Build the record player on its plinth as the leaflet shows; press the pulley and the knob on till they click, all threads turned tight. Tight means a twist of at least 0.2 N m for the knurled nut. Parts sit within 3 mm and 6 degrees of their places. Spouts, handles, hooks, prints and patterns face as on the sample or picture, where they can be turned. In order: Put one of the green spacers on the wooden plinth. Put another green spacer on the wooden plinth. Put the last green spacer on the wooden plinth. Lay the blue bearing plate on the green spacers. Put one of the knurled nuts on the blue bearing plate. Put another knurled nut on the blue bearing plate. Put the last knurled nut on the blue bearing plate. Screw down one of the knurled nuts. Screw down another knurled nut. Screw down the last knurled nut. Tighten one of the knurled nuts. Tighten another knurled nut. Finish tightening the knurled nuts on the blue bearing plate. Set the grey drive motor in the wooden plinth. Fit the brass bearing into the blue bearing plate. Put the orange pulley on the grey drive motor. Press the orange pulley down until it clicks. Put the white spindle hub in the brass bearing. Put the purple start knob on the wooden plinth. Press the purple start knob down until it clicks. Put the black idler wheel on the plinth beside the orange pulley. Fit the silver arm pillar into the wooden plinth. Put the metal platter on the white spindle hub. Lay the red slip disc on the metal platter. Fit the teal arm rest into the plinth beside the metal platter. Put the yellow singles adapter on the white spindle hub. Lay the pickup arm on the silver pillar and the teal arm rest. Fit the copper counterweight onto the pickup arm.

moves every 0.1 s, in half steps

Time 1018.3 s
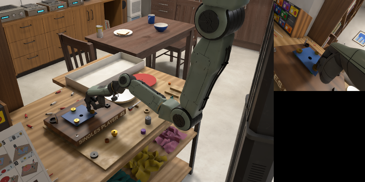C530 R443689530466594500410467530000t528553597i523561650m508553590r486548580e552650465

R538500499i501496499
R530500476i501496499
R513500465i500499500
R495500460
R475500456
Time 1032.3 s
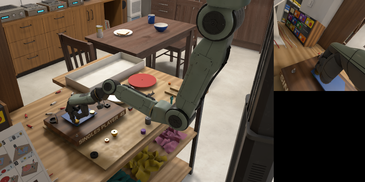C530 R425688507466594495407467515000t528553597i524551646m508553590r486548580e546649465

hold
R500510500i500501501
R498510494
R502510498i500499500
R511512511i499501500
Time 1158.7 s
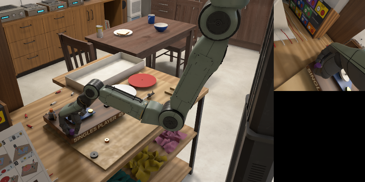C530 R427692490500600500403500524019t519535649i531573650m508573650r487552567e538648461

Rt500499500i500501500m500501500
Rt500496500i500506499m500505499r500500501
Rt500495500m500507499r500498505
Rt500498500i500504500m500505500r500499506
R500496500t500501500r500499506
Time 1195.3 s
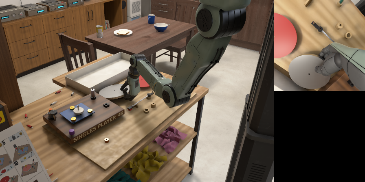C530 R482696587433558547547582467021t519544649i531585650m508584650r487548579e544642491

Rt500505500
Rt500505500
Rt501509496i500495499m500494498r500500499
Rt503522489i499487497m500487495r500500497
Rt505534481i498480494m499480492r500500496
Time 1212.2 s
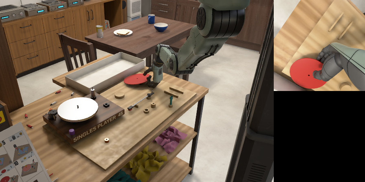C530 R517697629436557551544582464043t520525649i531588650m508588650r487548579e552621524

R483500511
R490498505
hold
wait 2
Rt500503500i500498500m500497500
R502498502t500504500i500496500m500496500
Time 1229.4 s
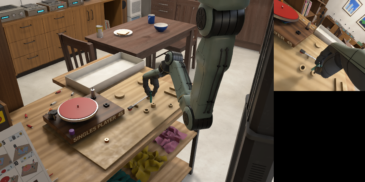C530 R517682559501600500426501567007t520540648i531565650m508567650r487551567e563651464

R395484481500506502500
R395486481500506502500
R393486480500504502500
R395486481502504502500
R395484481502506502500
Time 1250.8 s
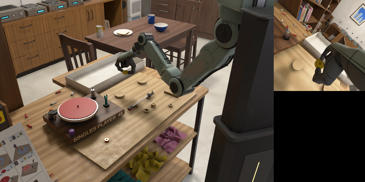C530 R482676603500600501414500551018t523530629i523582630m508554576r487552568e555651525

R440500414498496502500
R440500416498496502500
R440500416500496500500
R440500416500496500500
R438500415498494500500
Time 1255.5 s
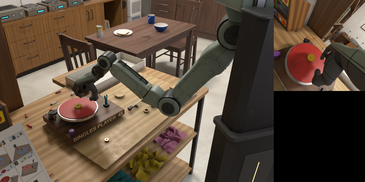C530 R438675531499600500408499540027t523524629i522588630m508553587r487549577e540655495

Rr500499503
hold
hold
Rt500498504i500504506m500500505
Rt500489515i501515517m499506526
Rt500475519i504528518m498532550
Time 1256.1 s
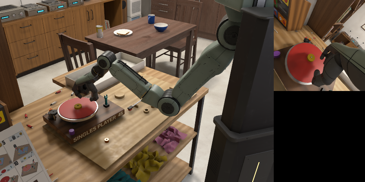C530 R438675531500600500408500540034t523521636i522595640m508552599r487548580e539655495

Rt498468513i508526511m500561551
Rt498475503i507518501m502563530
Rt497488499i505508499m502538507
Rt498496499m501518500
hold
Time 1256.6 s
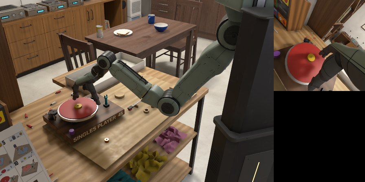C530 R438675531500600500408500540115t520487648i530623650m508622650r487548580e539655495

R504500502t500501500i500499500m500496500
R521500516500504500500t500505501i500495500m500490500
R544500529502506498500t500508501i500492500m500488500
R565500543504508498500t500510501i500494499m500490500
R579498552504510498500t500510500m500490500
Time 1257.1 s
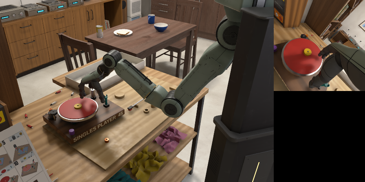C530 R447675537501600502410500544097t520496649i530613651m508612650r487548580e545658496

R584500556502510498500t500510500i500495499m500490500
R584500558502510498500t500510500i501493499m500489500
R584500558504512496500t500510500i501490500m500489500
R584500556504512494500t500511500i500490500m500489500
R582500556504512496500t500510500i500489500m500489500
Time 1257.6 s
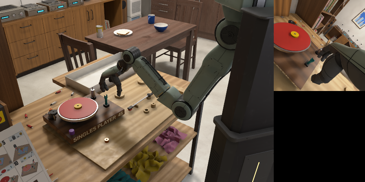C530 R470675553503600505415500553066t520512649i531601650m508595650r487548580e557662497

R584502556504510496500t500510500i500489500m500495500
R584500556504510496500t500509500i500489500m500495500
R584500558502512496500t500508500i500495500
R582502558502512496500t500503500i500495500
R582508556504510496500t500499500i500499500
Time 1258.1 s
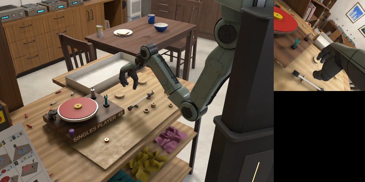C530 R494675569505600507421500562043t520525649i531588650m508586650r487548580e567665498

R580518554504510496500t500503499i500496499m500497499r500500499
R579530552504510496500t500501500i500499500m500499500r499500500
R573544547504510494500t500502500i500499500r499500500
R563552545504510496500t500505499i500497500m500498500r500500499
R548548533502508498500t500501500i500501500m500501500r501500500
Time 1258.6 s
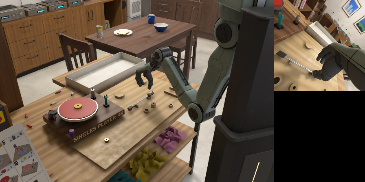C530 R515685584509599509427500569038t520527648i531584650m508584650r486548579e575667496

R531538520502504498500i500501500
R515520509
R504506502
hold
hold
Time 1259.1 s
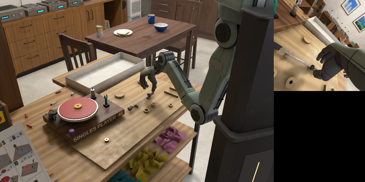C530 R519690587510599510429500570039t520527649i531585650m508586650r487548579e577667495

hold
hold
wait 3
R500516500
R498532502
R498536500
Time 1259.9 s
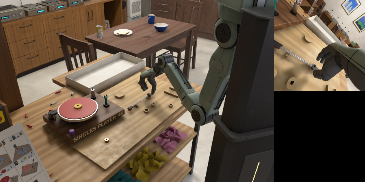C530 R519694587510599510429500570039t520527649i531585650m508586650r487548579e578667494

R500532500
R500528500
R500526500
R500514500
hold
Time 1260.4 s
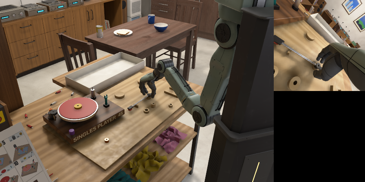C530 R519700587510599510429500570039t520527649i531585650m508586650r487548579e579668492

R500500500
hold
Rt500502500i500498500m500499500
Rt500505500i500495500m500495500
Rt500505500
Rt500504500i500495500m500495500
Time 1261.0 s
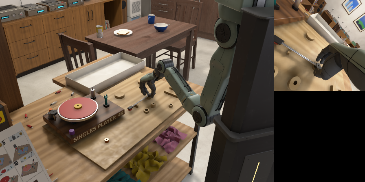C530 R519701587510599510429500570030t520532649i531581650m508581650r487548579e579668492

Rt500504500i500495500m500495500
Rt500504500i500495500m500495500
Rt500504500i500495500m500495500
Rt500504500i500495500m500495500
Rt500504500i500495500m500495500
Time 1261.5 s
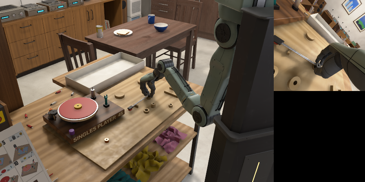C530 R519701587510599510429500570017t520537649i531573650m508573650r487548579e579668492

Rt500504500i500495500m500495500
Rt499500500i500499500m500495500
Rt500506498i499497499m500498499
R500500500t501515495i499494497m500496497r500500497
Rt501518494i499492497m500494496r500500496
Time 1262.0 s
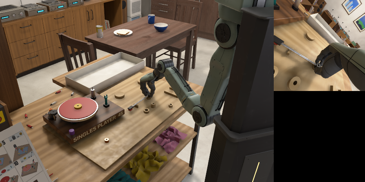C530 R519700587510599510429500570013t520539648i531571650m508571650r487548578e579668492

Rt501516495
Rm500492497r500500497
Rt502516496i498491498r500500497
R500496500t502516495i498491497r500500497
R500472500t502517495r500501497
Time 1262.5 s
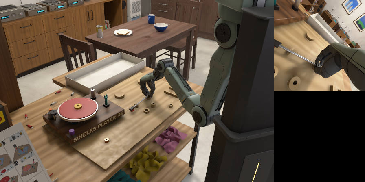C530 R519699587510599510429500570012t520540648i531570650m508571650r487548573e579668492

R494446500500498500500m499491496r500501497
R472428494500486500500t502519494i498491497r500501497
R449422486498474500500i498490497m499490496r500501497
R433424483498466502500t503521493i497489496m499490495
R423430483498460502500r499501498
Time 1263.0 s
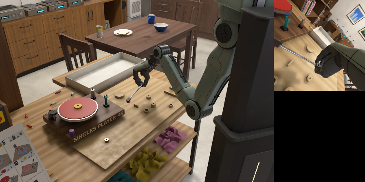C530 R507680584507599512416499554011t520540648i531571650m508571649r487550568e572665501

R413442482498454502500r499502499
R405456479498450504500
R401472477498448504500
R397486477498446504500
R395494477498446504500
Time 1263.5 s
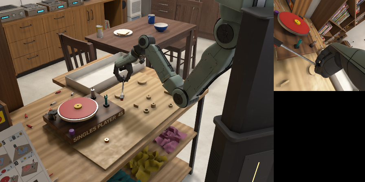C530 R480671578499599512400498508011t520540648i530571650m507571649r486552567e559658514

R395498477498446504500
R393500476496446504500
R395500479496446504500
R405500479498452504500
R417500482498458502500
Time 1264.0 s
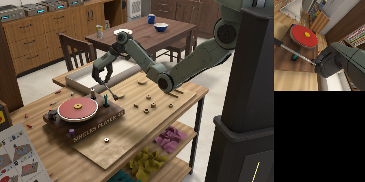C530 R452671571493599507408497460011t520540648i530571650m507571649r486552567e541644525

R427500483498462502500
R437498487498466504500
R455500491498476502500
R480500495
R496500498500498502500
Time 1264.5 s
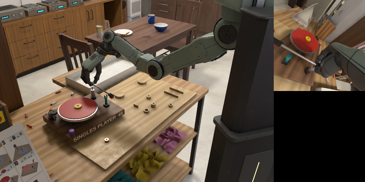C530 R440671569491600504419496441011t520540648i530571650m507570649r486552567e529630531

hold
hold
R500510500500496500500t501521493m500491497
R498520500498492500500
R500520500
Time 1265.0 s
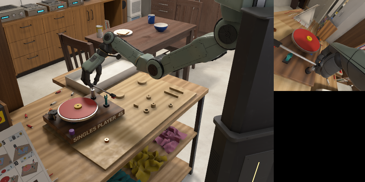C530 R440674569491599503422495438011t519541648i530571650m508571650r486552567e528629532

R502516500500498500500
R502510500
R500502500
hold
hold
R500500500502504500500
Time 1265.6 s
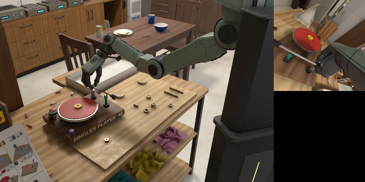C530 R440676569490599503422495438011t519541648i530571650m508571650r486552567e528629532

R502500500502506502500
R502500498502508504500
R502500498504508504500t503520493i498488495m500490495
hold
hold
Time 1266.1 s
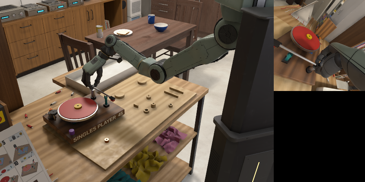C530 R440676569488599507418494442011t519541648i531571650m508571650r486552567e531634529

hold
R500506500
R500512500
R500514500
R500514500
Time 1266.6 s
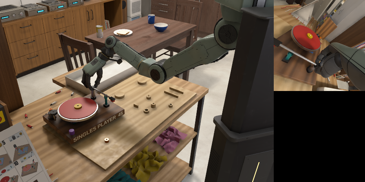C530 R440678569488599507419494442011t520540648i531571650m508571650r486552567e531634529

hold
hold
Rt502515495i499491497m499492497
R500500500500500500500t501505499i500497499m500497499
Rt500499500i500501500m500501500
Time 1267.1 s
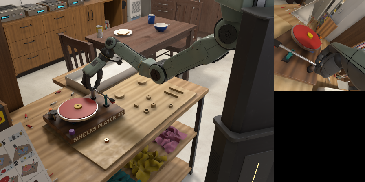C530 R440679569488599507419494442012t520540648i531571650m508571649r486552567e531634529

hold
Ri499501500m500501500
Rt500500499i499501500m500501500
Rt500498500i500503500m500503500
R502496498t500493500i500508500m500508500r500498503
R502474494t500489500i500511500m500513500r501497507
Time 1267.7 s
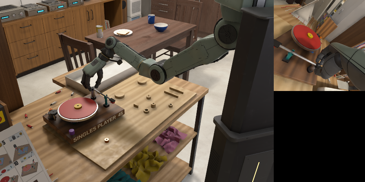C530 R440678568488599507419494442025t519534648i531578650m508578649r486551569e531634529

R505454484500502500500t500489500i500511500m500512500r501497508
R513464457500506498500t500494500m500507500r500499507
R523488429498508496500m500502500r500500505
R528498412496510496500
R531500402496512496500r500500502
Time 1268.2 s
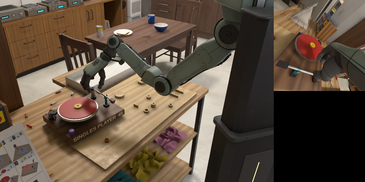C530 R446672552490599506414495449042t519526648i531587650m508587649r487549579e536644519

R533502400496512496500
R535502398496512496500
R533500398496512494500
R533502398494512494500
R531508400494512496500
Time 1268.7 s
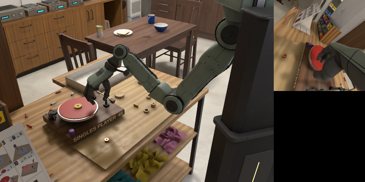C530 R455672523495600504409497460042t519526648i531587650m508587649r486549579e547657502

R531520402496510496500
R531534406496510496500
R530548412494510496500
R526560420494508498500
R523570427496508498500
